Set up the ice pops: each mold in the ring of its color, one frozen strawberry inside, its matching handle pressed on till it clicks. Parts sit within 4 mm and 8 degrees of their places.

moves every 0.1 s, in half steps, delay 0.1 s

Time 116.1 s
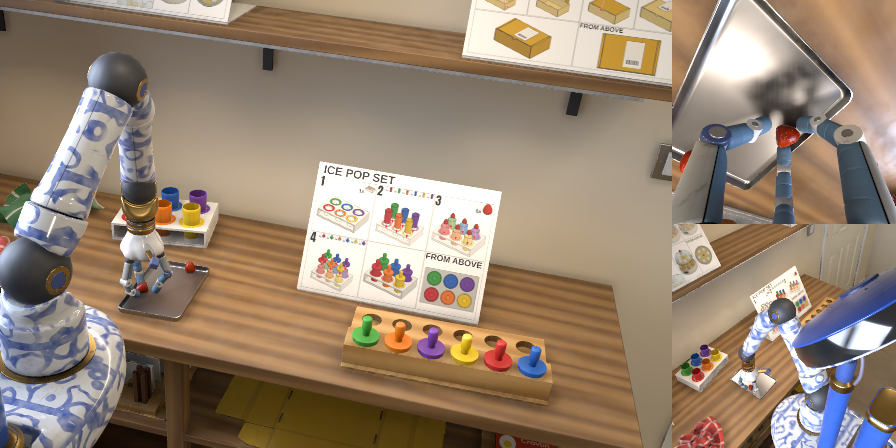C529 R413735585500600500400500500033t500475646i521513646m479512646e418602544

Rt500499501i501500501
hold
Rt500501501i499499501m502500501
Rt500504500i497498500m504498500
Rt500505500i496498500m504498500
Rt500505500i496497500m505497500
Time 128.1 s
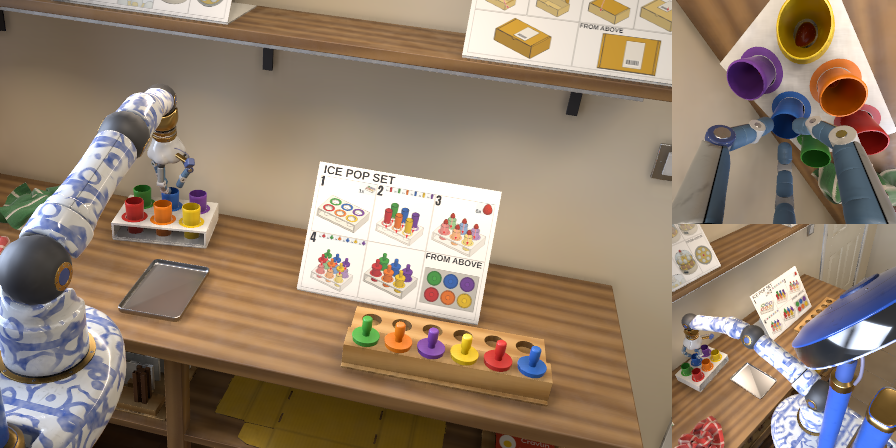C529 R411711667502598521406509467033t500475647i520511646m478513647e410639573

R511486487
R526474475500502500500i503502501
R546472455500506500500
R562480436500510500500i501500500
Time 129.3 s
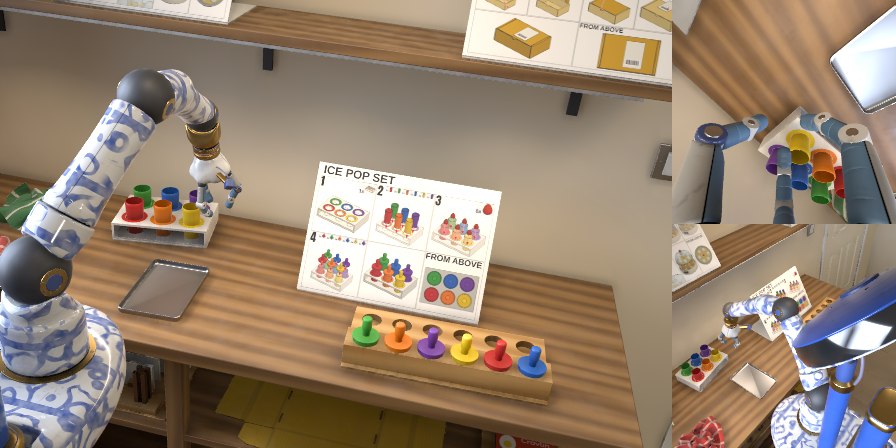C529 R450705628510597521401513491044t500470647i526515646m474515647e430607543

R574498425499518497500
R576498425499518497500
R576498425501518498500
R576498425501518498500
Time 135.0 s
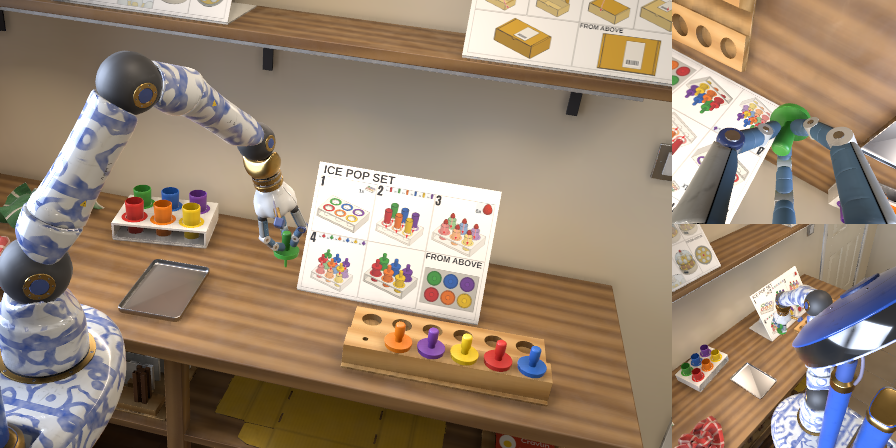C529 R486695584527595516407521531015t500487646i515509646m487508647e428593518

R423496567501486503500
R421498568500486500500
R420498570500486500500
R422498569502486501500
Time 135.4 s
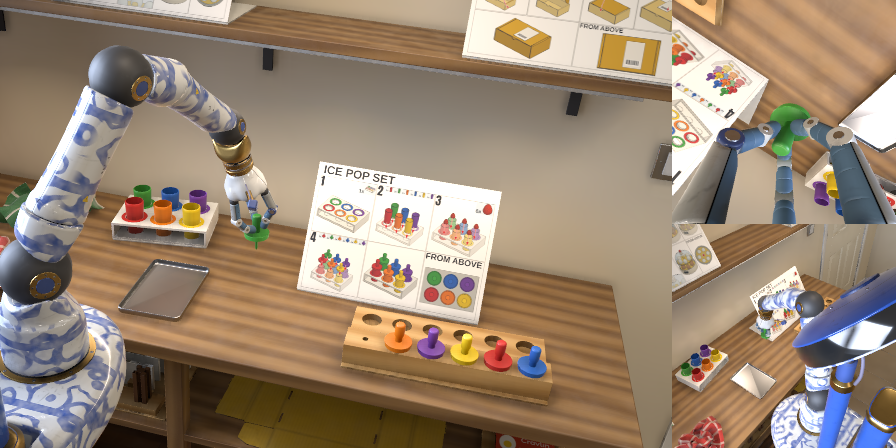C529 R469695599524595519404520521015t500487646i515509646m487508647e424593525

R423498567502488501500
R422496569500488500500
R421498568500486500500
R421498568502486501500
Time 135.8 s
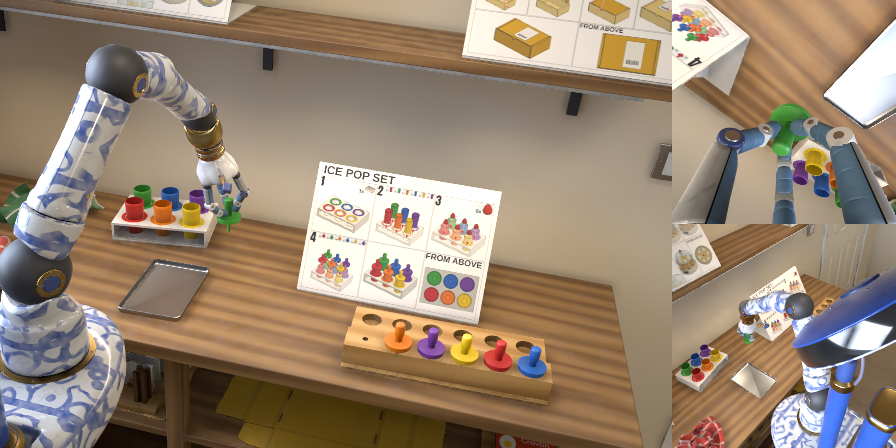C529 R452694615522595521403520512015t500487646i515509646m487508647e421596533

R421498567501486503500
R422496569500486500500
R422498569500488500500
R422498569502488501500t500512494i485492492m516490491
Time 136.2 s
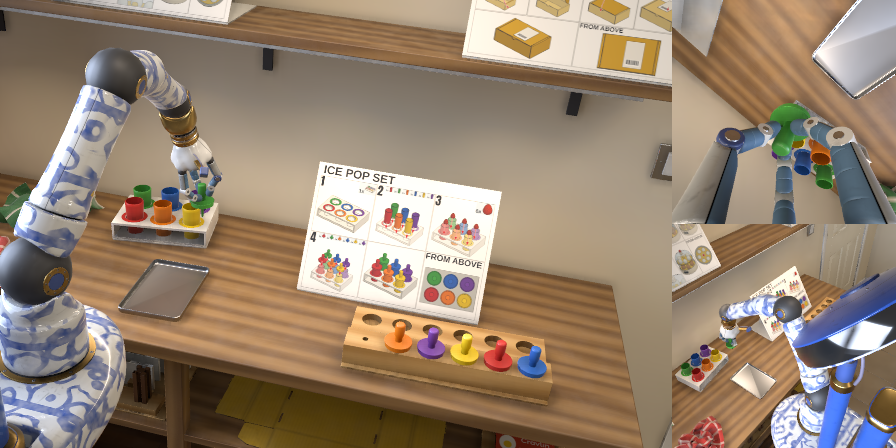C529 R435694630520595523402520502015t500487646i515509646m487508647e417601543

R423496567502488501500t500511495i486493493m515490492
R423496567502488501500t500512494i485492492m516490491
R421498568502490501500t500514493i484491490m518489489
R421498568503490499500t500515492i482490489m520488487
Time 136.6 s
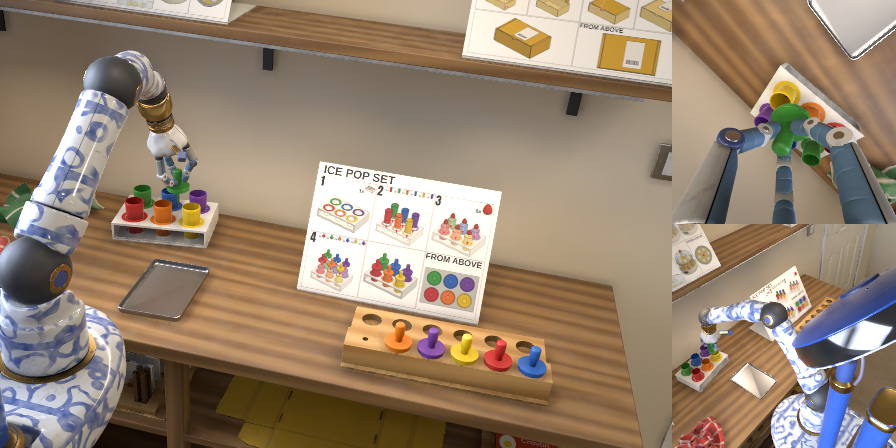C529 R418693646517595525402519493015t500487646i514509646m486508647e411610554

R422498569503490499500t500516491i481489488m521487486
R423498567502490501500
R427502565502492501500m521488487
R443514550503494499500
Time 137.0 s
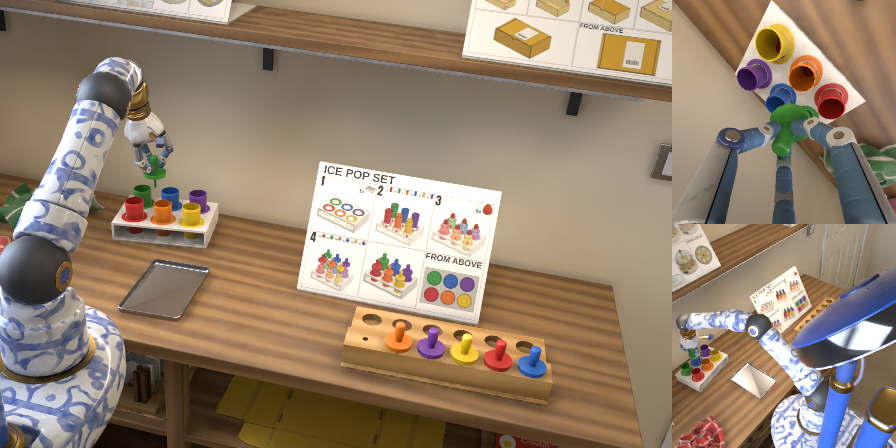C529 R400693661515595526403519486014t500488646i514509646m487508647e402623566

R461522535503496499500
R482516518
Rt500514493i483490490m519489489
Rt500511495i487493493m515491492
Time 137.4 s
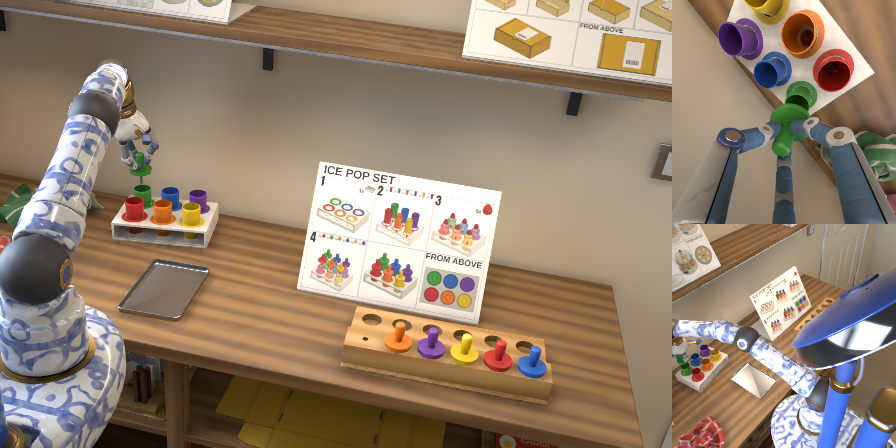C529 R393697668515595527403520484014t500488646i514509646m487508647e397630571

hold
R500502500
R501520503498498504500
R503540504496498505500
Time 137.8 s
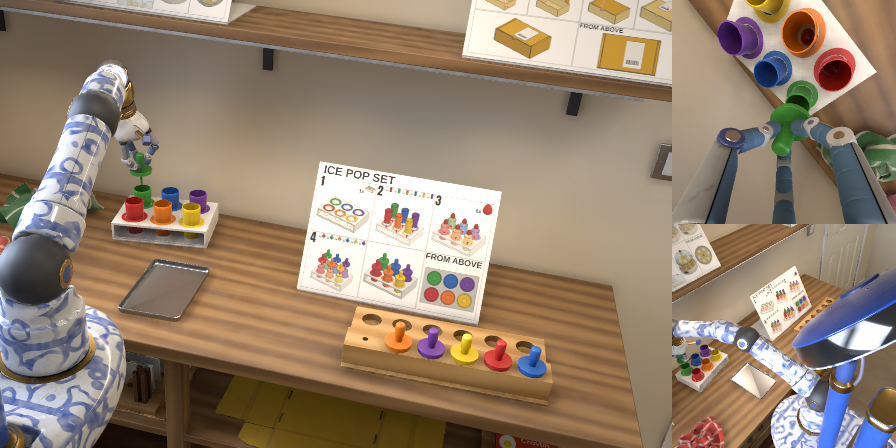C529 R393697668515595527403520484015t500487647i514509646m486508647e398631571

R503548504
R501546503499500502500
R500534500
R500526500
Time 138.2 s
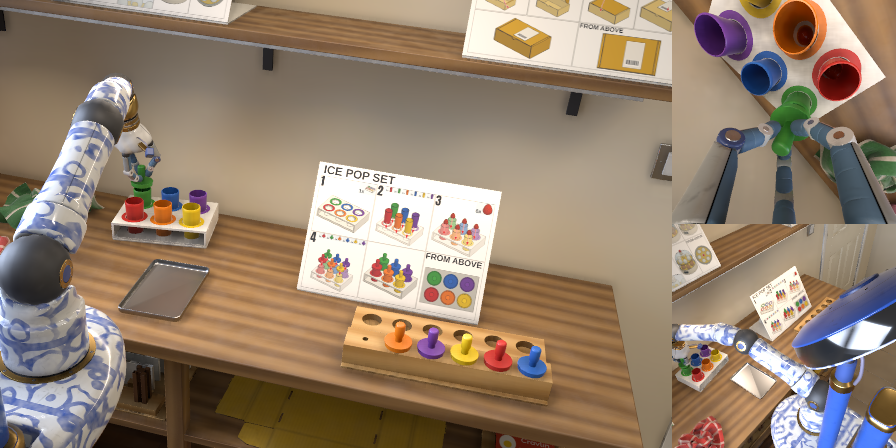C529 R394707668512596525403517483015t500487647i514509646m486508647e399636573

R501524498
R501526498
R500530500i486492492m517491490
R502534501t499514493i485491491m519490489
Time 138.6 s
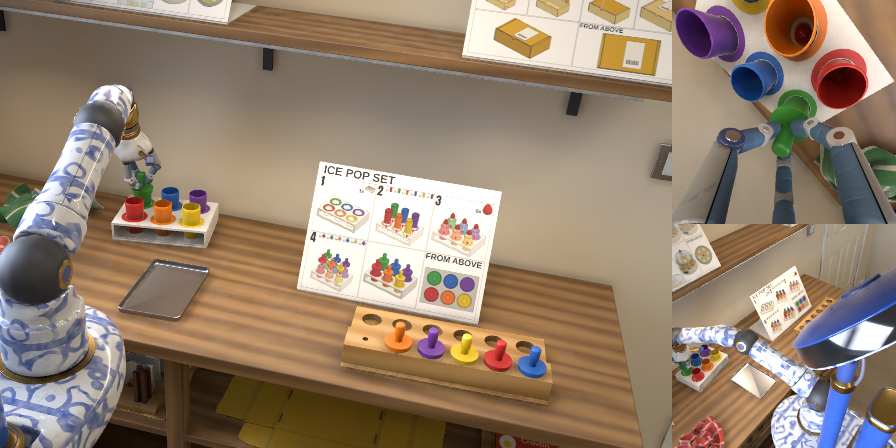C529 R393711668512596526403517483014t500487646i514508645m486507646e399636573

R501524503t499514492i485491492m521491488
R502516501t500515491i486492493m522491487
R501502503
R501486503t500515492
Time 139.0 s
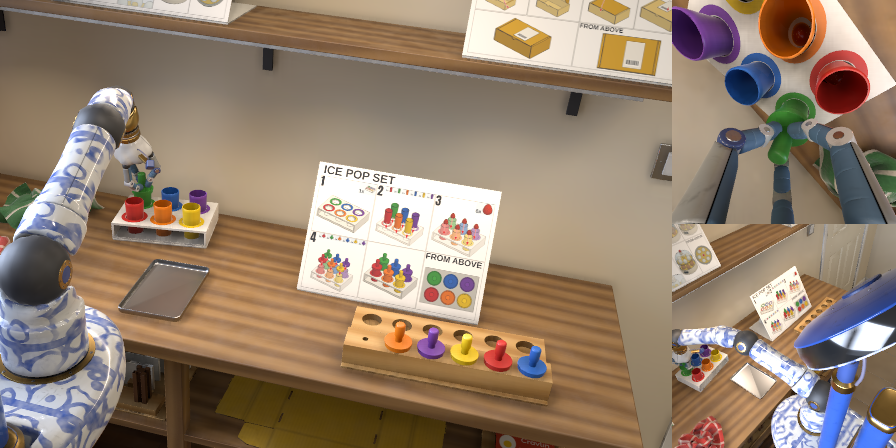C529 R393712668512596525403517483010t500489646i511507642m486504646e399637573

R501472503
R502464501t500513493i487492494m519492489
R502476501t500514492i485491492m521491487
Rt500512494i488492494m518492490
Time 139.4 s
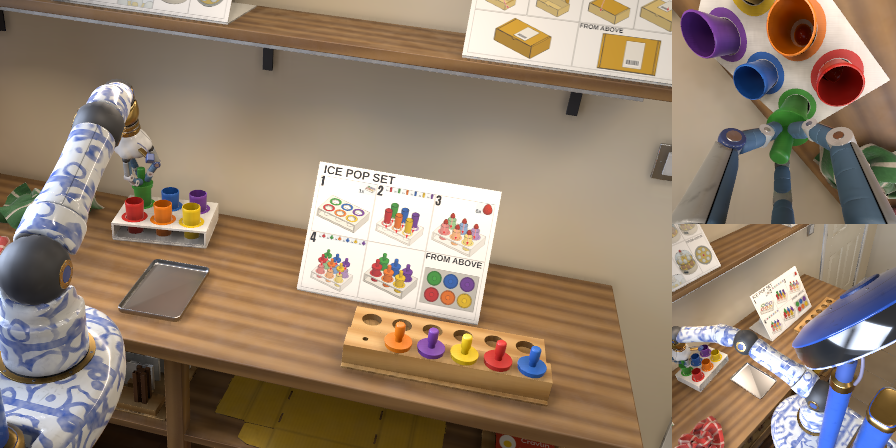C529 R393707668512596525403517483010t500489646i511507643m486505646e399635573

Rt500510495i491494496m515494492
hold
Ri490494496
R500502500t500508496i492496497m512495494
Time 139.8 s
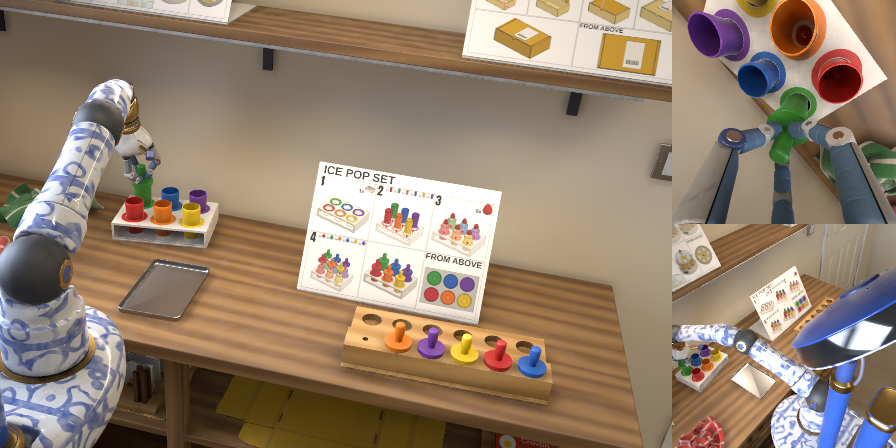C529 R394707668512596525403517483011t500489646i512507643m486505646e399635573

R500516500t500503499i497498499m504498498
R500530500t500499500i501500500m499500500
R500528500t500499500i501501500m499501500
R500514500t500498499i502501500m499501499
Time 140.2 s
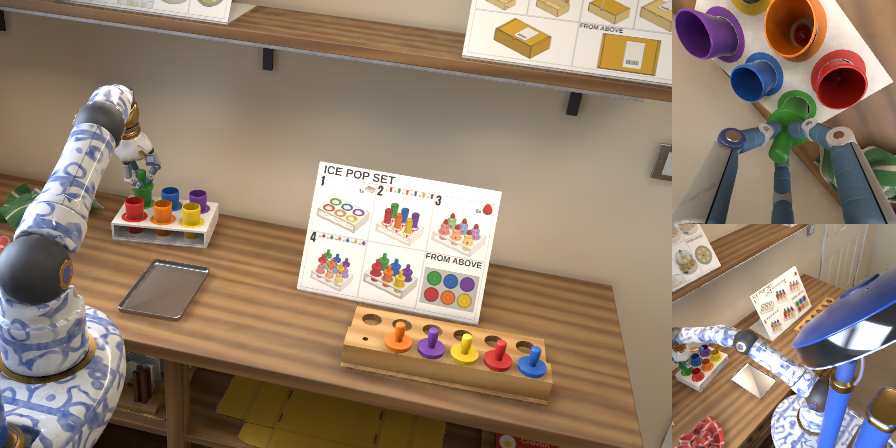C529 R393712668512596525403517483014t500486647i513507643m484506647e399636573

R501504498t500498499i502502500m499501499
Rt500493499i506504501m496503499
R502498501t500487500i515509503m491508500
R500492500t500486501i521512504m490508501
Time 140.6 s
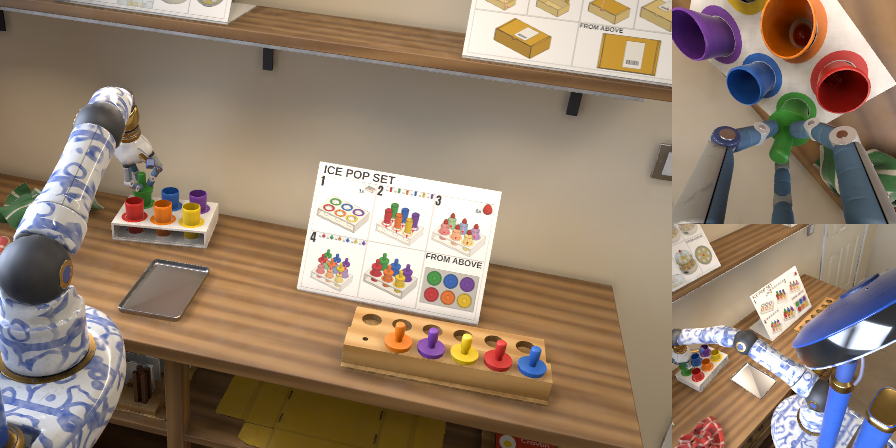C529 R394712668512596526403517483025t500479646i516510643m480509646e399636573

R500472500i522512504m493506501
R501452498i520511503
R504442495t500499500i505503501m500501500
R512446488500502500500i494497500
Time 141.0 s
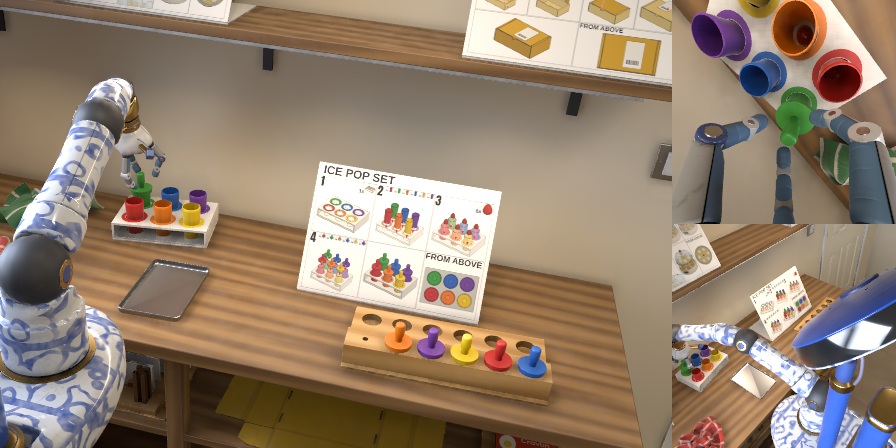C529 R394703668512596526403517483053t500470647i538522647m474515647e399633572

R533462474500504500500i490494500e534456476
R557478454497504501500i491494500e551442463
R572486442496506503500e553438454
R579494433496508503500i497498500
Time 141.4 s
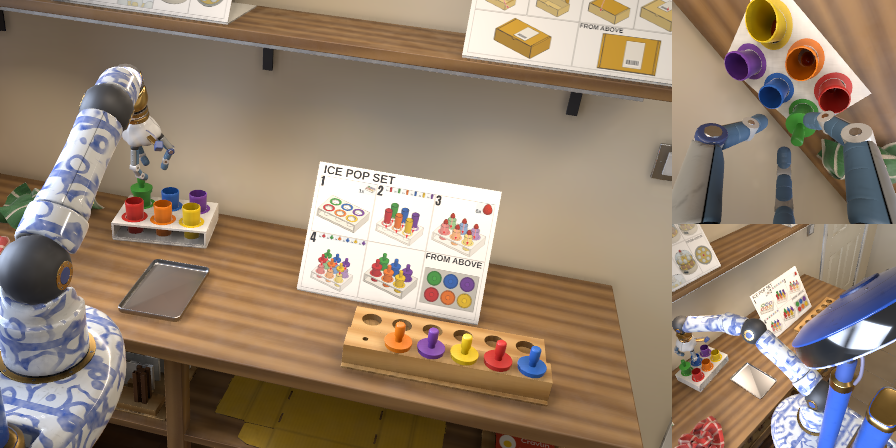C529 R405697659513596525402516486045t500470647i527516647m474515647e408621564

R581500433496508503500
R583500433496510503500
R583502433496510503500
R582504435496510503500
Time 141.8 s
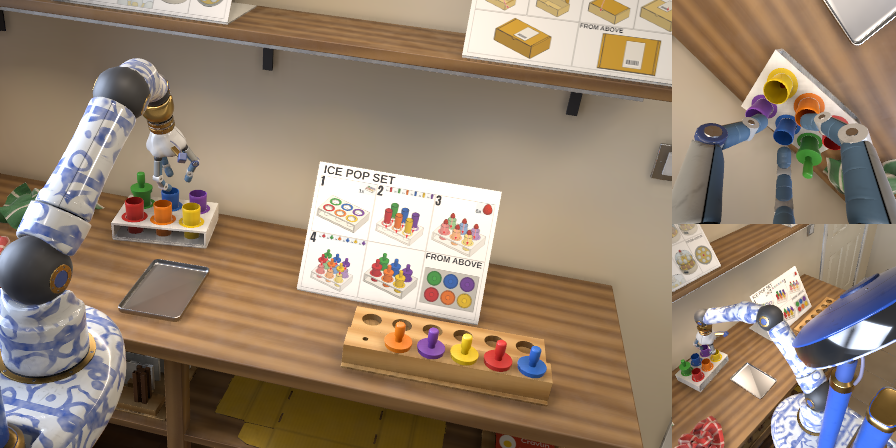C529 R423697643512597523401514493044t500470647i526515647m474515647e418610552

R582504435496512503500
R582504435495512502500
R583504433495512502500
R583504433496512503500
